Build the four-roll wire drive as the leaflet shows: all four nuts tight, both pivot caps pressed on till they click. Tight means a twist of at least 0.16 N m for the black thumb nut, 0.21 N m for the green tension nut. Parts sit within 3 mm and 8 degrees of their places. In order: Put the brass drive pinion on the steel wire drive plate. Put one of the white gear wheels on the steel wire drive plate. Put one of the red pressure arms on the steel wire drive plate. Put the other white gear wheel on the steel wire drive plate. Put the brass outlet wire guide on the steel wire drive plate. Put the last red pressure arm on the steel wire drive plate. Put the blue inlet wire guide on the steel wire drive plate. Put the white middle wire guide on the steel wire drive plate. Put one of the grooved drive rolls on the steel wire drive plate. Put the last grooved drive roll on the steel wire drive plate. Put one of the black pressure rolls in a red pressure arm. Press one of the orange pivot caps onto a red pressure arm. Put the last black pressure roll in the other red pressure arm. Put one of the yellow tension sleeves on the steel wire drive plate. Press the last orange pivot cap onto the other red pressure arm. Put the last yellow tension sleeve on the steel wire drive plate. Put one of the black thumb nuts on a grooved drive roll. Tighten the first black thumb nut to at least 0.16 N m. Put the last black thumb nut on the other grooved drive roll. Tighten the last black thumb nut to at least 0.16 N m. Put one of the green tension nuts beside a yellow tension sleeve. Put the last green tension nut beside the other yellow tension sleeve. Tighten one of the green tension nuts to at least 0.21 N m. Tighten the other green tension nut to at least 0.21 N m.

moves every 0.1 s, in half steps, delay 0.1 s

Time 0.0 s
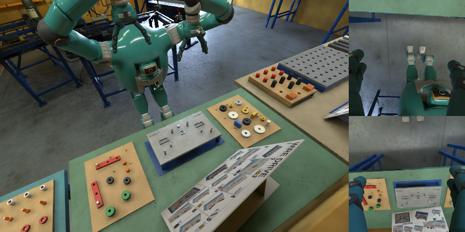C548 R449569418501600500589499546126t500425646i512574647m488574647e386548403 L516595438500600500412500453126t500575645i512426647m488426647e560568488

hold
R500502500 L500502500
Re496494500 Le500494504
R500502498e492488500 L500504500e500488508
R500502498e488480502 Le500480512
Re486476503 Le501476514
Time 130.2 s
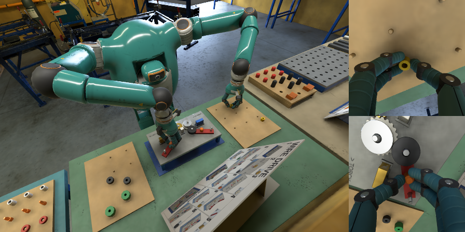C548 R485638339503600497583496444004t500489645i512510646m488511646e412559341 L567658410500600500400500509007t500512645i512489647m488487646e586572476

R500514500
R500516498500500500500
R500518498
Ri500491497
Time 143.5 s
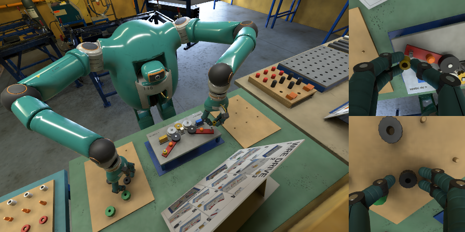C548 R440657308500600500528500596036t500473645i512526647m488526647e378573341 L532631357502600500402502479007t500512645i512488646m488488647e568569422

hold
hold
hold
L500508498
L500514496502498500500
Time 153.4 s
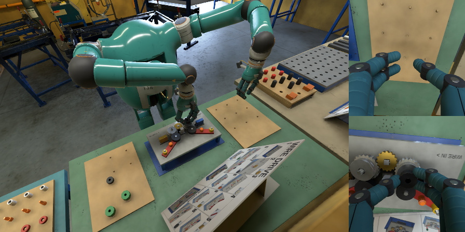C548 R505634365500600500587500549017t500483645i512517646m488517646e435557348 L574624394500600500586500552019t500519645i512482647m488482647e584559467

R498502502498614502500
R500502502500614500500e506480510
R500502500500614500500
R500502500498614500500e509476514
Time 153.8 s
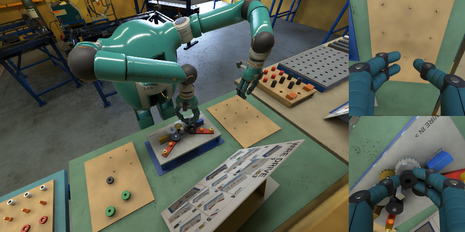C548 R505634366500600500594500466017t500483645i512517646m488517646e436552350 L574624394500600500586500552019t500519645i512482647m488482647e584559467

R500502500500614502500
R500502500500616502500e509476516
R500502500500616500500
R500502500498614500500
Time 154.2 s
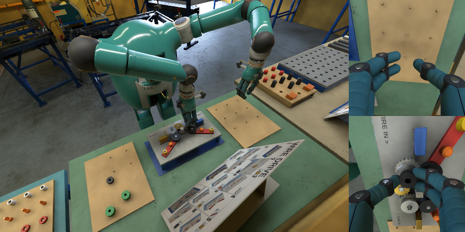C548 R505634366499600500536501407017t500483645i512517646m488517646e438547353 L574624394500600500586500552019t500519645i512482647m488482647e584559467

R500502498500614502500e511474520
R500502498500614502500
R500502498500616500500
R500502496498608500500e511474524
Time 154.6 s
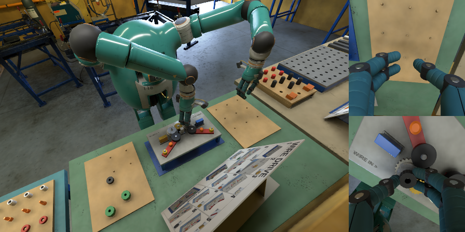C548 R505634366500600501454501411017t500482645i512517646m488516646e440542357 L575624394500600500586500552019t500519645i512482647m488482647e584559467

R500502496500568500500
R500502498500526500500
R498502498500504500500
hold
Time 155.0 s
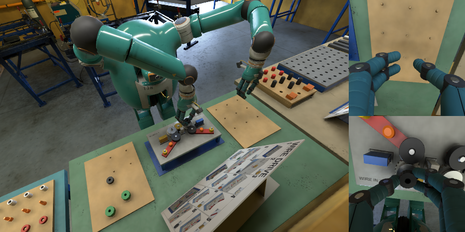C548 R505634366500600501422501438017t500482645i512516646m488516646e441538360 L574624394500600500586500552019t500519645i512482647m488482647e584559467

Rt500520491i500484494m500484494
Rt500507497i500494498m500495498
R498500498t500499500i500501500m500501500
Rt500498500i500502500m500502500
R500500500500490500500t500498500i500504500m500503500
R500500502500450500500t500498500i500504500m500504500
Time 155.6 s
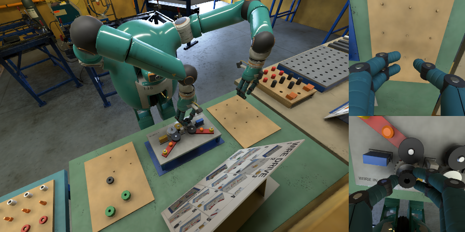C548 R505634366500600501422501437022t500479645i512517646m488518646e441538360 L574624394500600500586500552019t500519645i512482647m488482647e584559467

R500498504502408500500t500498500e491522482
R500498502502388500500i500503500m500503500
R502498502502384500500
R500502500502384500500e493528480
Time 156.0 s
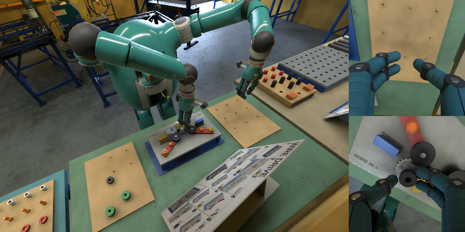C548 R505634366500600501468501405028t500477645i512521646m488521646e439542357 L574624394500600500586500552019t500519645i512482647m488482647e583558467

R500500498500384498500t500499500
R498500500500382498500
R498500500502382500500m500501500e493524484
R498500500502384500500
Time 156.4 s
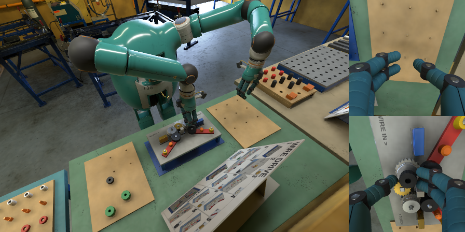C548 R505634366499600500552500415030t500476645i512523646m488522646e437548353 L575624394500600500586500552019t500519645i512482647m488482647e583559467

R500500500500384500500
R500500498500384500500e496520490
R500500498500384500500
R500500498500384500500e496518492
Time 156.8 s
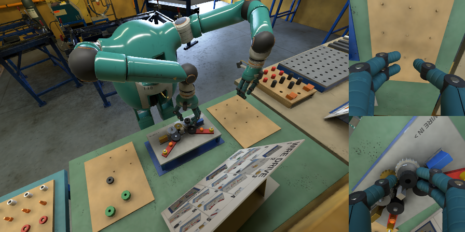C548 R505634366499600500599501485030t500476645i512523646m488523646e436553350 L574624394500600500586500552019t500519645i512482647m488482647e584559467

R500502498500382500500
R502500500502382500500e496518492
R502502500502384500500
R502500498500384500500e498516494
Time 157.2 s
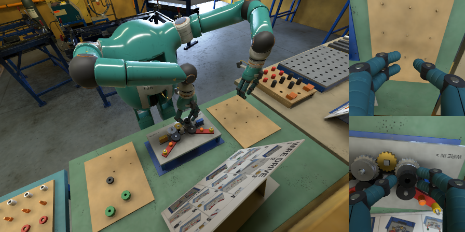C548 R505634366500600499582501557030t500476645i512523646m488523646e435557348 L574624394500600500586500552019t500519645i512482647m488482647e584559467

R500500500500384500500
R502500502500384500500e498514496
R502502500500384500500
R502500500500382500500
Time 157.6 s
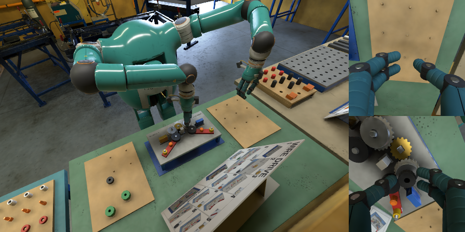C548 R505634366500600499499501600030t500476645i512523646m488523646e434561347 L574624394500600500586500552019t500519645i512482647m488482647e584559467

R502500500502382500500e498514496
R502500502502384500500
R502500502500384500500
R500500502500382500500e500510498
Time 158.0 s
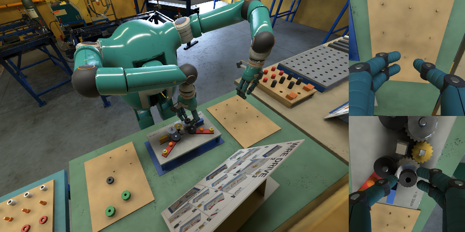C548 R505634366501600500423501564030t500476645i512523646m488523646e434565346 L574624394500600500586500552019t500519645i512482647m488482647e584559467

R500500502500392500500
R500500500500432498500
hold
R500500500500496500500
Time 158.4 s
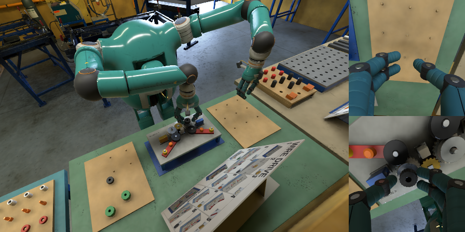C548 R506634366501600500400501497030t500476645i512523646m488523646e434567345 L574624394500600500586500552019t500519645i512482647m488482647e584559467

hold
hold
Rt500504500i500497500m500497500
Rt500505500i500496500m500496500
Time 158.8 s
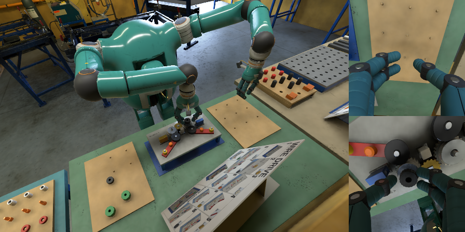C548 R506634366501600500400501495030t500476645i512523646m488523646e434567345 L574624394500600500586500552019t500519645i512482647m488482647e584559467

Rt500505500
Rt500505500i500501500m500496500
Rt500505500m500496500
Rt500499500m500496500
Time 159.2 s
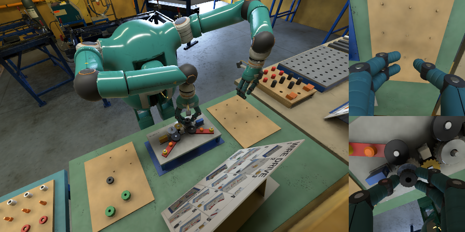C548 R505634366501600500400501495023t500481646i512521647m488520646e434567345 L574624394500600500586500552019t500519645i512482647m488482647e584559467

Rt500506498i500495499m500496499
Rt500517493i500486496m500488496
Rt500521490i500484495m500485494
hold
R500500498500508500500t500520491i500485495m500486495
R498498496500548500500i500484495
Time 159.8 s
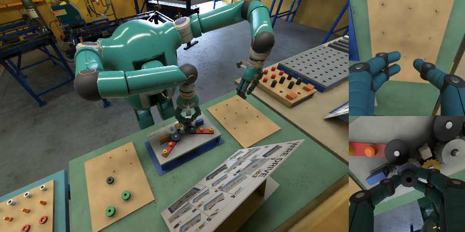C548 R506634366501600500400501495018t500484645i512520646m488517646e434567345 L575624394500600500586500552019t500519645i512482647m488482647e584559467

R498498496500592500500e498486502
R496500496500612500500t500522490i500483494m500484494
R496500496500616500500t500525488i500481493m500482493e500482502
R496500496500618502500t500527485i500479491m500480491
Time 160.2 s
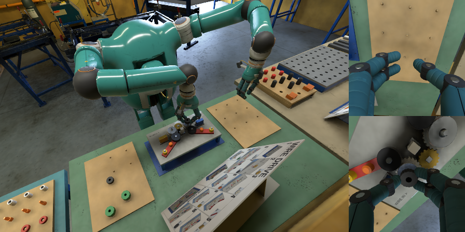C548 R506634366501600500412501548018t500483645i512519646m488517646e434565346 L575624394500600500586500552019t500519645i512482647m488482647e583559467

R496500498500618502500
R494500498498618502500t500527486e500482506
R494500500498618500500
R494500502498618500500e500480506
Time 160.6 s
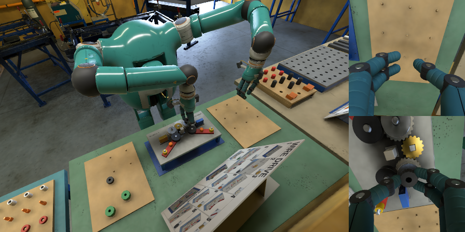C548 R505634365501600500480500598017t500484645i512519646m488516646e434562346 L575624394500600500586500552019t500519645i512482647m488482647e584559467

R494500502500616500500
R496500502500618502500e504480506
R496498504500618502500
R496500504500616500500e504480508
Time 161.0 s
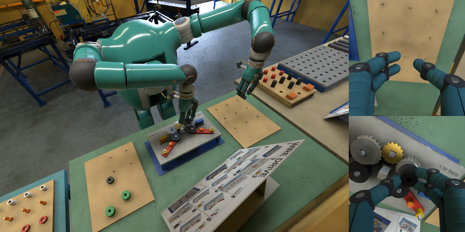C548 R505634365500600499563501578017t500484645i512519646m488516646e435558348 L575624394500600500586500552019t500519645i512482647m488482647e584559467

R498500504500616500500
R498500504500616500500e504478510
R500500504500616500500
R502500504498616500500
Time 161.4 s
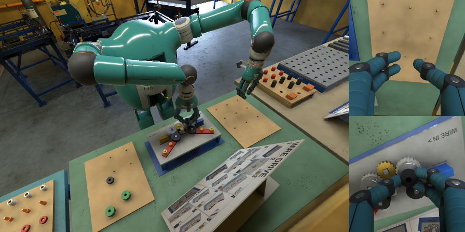C548 R504634365499600500599501513017t500484645i512519646m488516646e435554349 L574624394500600500586500552019t500519645i512482647m488482647e584559467

R502498504498616502500e509476514
R502500502500616500500
R504500502500616500500e507474516
R504498500500618500500
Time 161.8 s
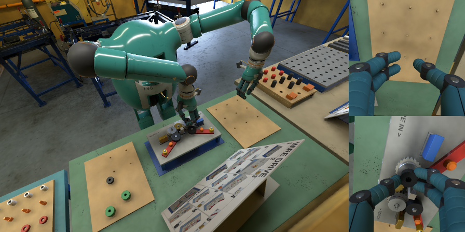C548 R504634366499600500567501426017t500484645i512519646m488516646e437550352 L574624394500600500586500552019t500519645i512482647m488482647e584559467

R504500498498618500500
R504500498498618500500e511472520
R504500496498616500500
R502500496500616500500e511470524
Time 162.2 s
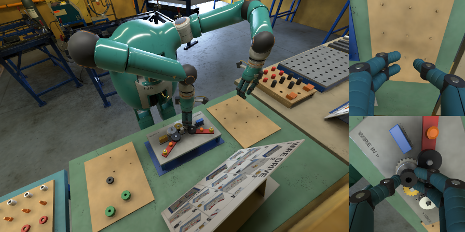C548 R505634367500600501486501401017t500484645i512519646m488516646e439544355 L574624394500600500586500552019t500519645i512482647m488482647e584559467

R502500494500610500500
R500500494498568500500
R500500494498526500500
hold
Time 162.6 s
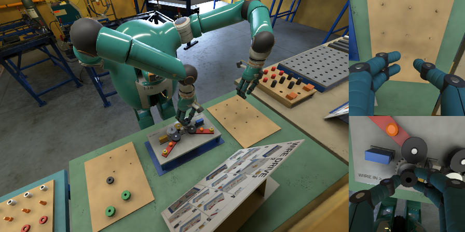C548 R505634367501600501424501435017t500484645i512519646m488516646e441539360 L575624394500600500586500552019t500519645i512482647m488482647e584559467

hold
R498498494t500521490i500484494m500485494
Rt500507497i500494498m500495498
Rt500499500i500501500m500501500
R500498496500490500500t500499500i500502500m500502500
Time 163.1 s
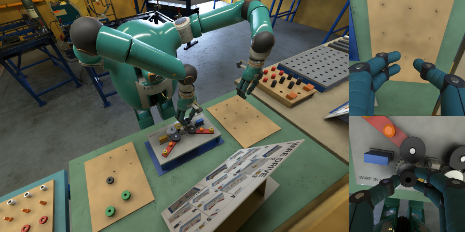C548 R505634367501600501422501437018t500483645i512519646m488516646e441539360 L575624394500600500586500552019t500519645i512482647m488482647e584559467

R500500498500450500500t500498500i500504500m500503500
R500502500502408500500t500498500i500504500m500504500e491524480
R500502500502386500500t500498499i500502500
R500500500500384500500i500499500
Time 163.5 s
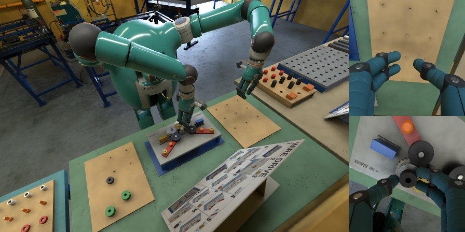C548 R505634366500600501459501409026t500479645i512523646m488520646e440541358 L574624394500600500586500552019t500519645i512482647m488482647e584559467

R498500500500384500500t500498500i500499500e491526480
R498500500500382500500m500501500
R498500500502382500500t500498501e493524484
R498500500502384500500i500501500m500501500
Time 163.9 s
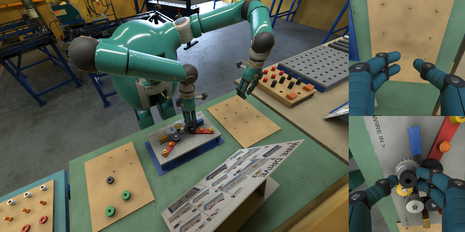C548 R505634366499600500543501410028t500477645i512522646m488522646e438548353 L574624394500600500586500552019t500519645i512482647m488482647e584559467

R498500498500384500500
R500500498500384500500e494520490
R500500500502382500500m500501501
R500500500502382500500e496518492
